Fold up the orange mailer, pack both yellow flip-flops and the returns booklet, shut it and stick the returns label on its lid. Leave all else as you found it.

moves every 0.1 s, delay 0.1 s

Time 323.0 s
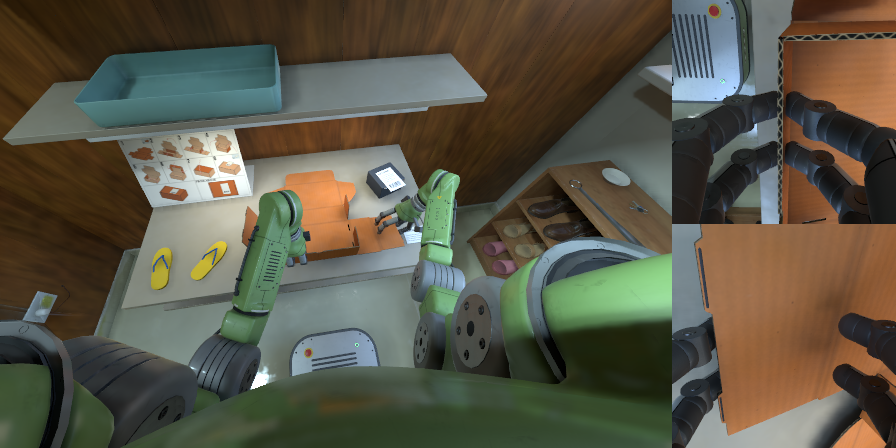C560 R549679354451587491415450484067t518459646i518541646m482541647r482459647e559625285 L474659317500600500485500599000t519506645i518493645m482494646r482506646e454615244

R488495497 L500530499
R491493498 L500534499
R492490498 L500533499
R489481497r500501499 L500525499
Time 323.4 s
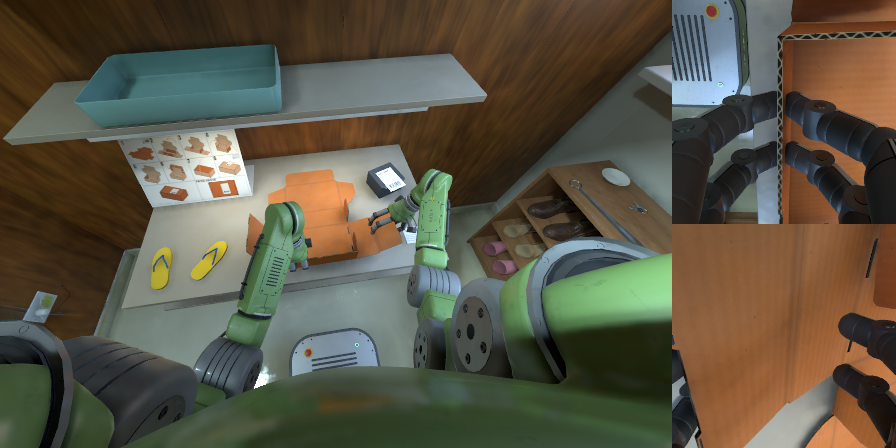C560 R543676353451587491415450484067t518459646i518541646m482541647r482458647e557625283 L474672317501600500485500599000t519505645i518493645m482494646r482506646e454622243

R484471496r500501500 L500513499
R478465495 L499504498
R473465494
R469467494
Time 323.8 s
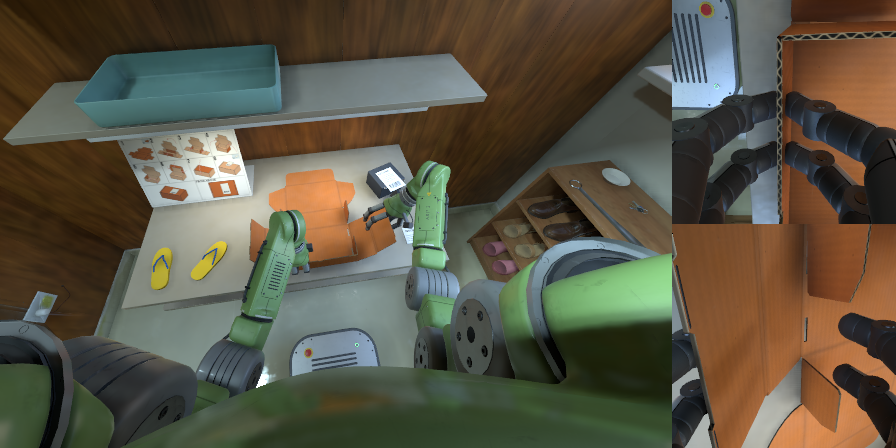C560 R536665351451587491415450484067t518458646i518541646m482541647r482458647e554623281 L474677317501600501485499599000t519505645i518493645m482494646r482506646e454623243

R466471494t501501501
R463476494
R460481493
R460487492
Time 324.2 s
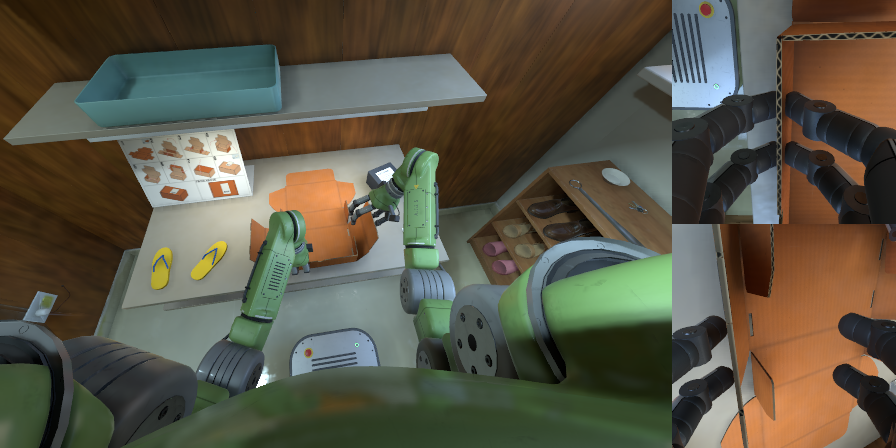C560 R523654349451587491414451484067t519458647i518541646m482541647r482458647e551621281 L474677318501600501485499599000t519505645i518493645m482494646r482506646e454623243

R461492492t500502499r500502499e489501498 Le500501500
R463498493
R467504493
R470511494t499501500r500502500
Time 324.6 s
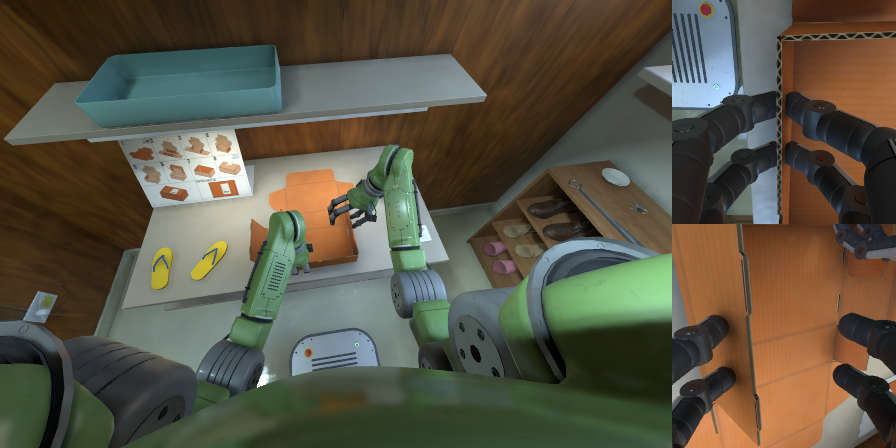C560 R507651346452587491414451484066t519459647i518541646m482541647r482459646e546622280 L474677317501600501485499599000t519505645i518493645m482494646r482506646e454624243

R472517494
R477522495
R482527495t500499500
R488521497r500503501
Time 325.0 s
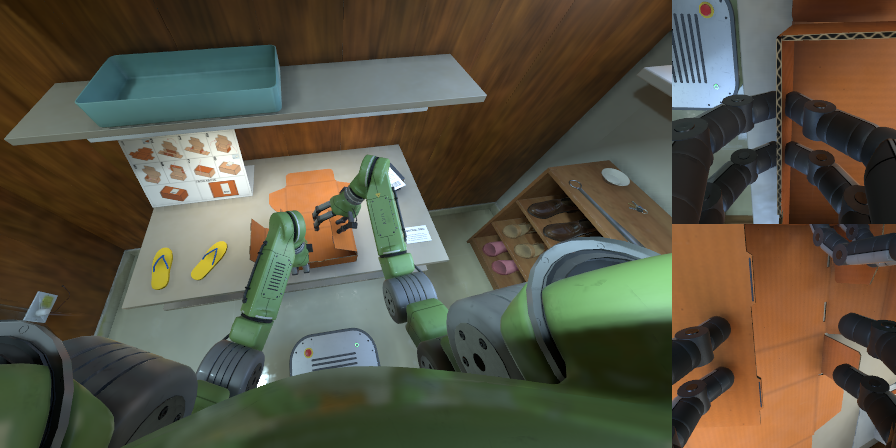C560 R495658344452587491414451484065t518460647i518541646m482541647r482458646e543627279 L474677318501600501485499599000t519505645i518493645m482494646r482506646e454624243

R495510498
R499502499r500499500
hold
hold
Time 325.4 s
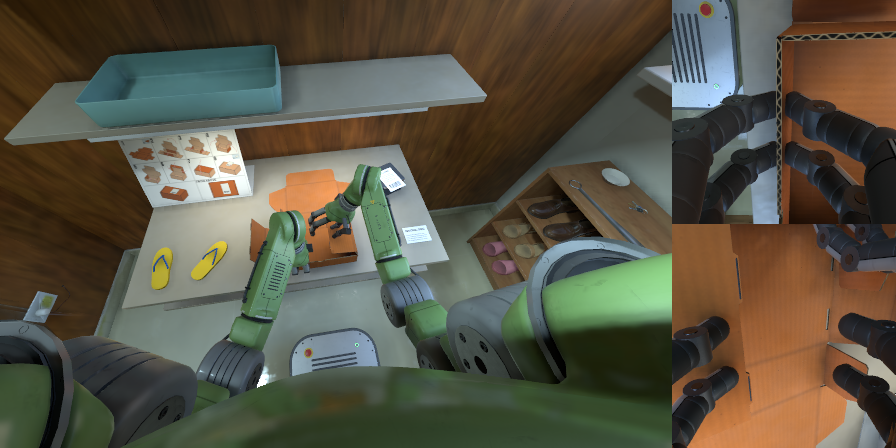C560 R492663343451587491415450484066t518459647i518541646m482541647r482460647e543629278 L474677317501600501485499599000t519505645i518493645m482494646r482506646e454624243

hold
Rt500499500
R500498499500500498500t500503500i500497500m500497500r500503500 Lt500483490i500526485m500527485r500470481
R502485499502501488500t500508500i500492500m500492500r500509500 Lt500494497i500510496m500510496r500489495
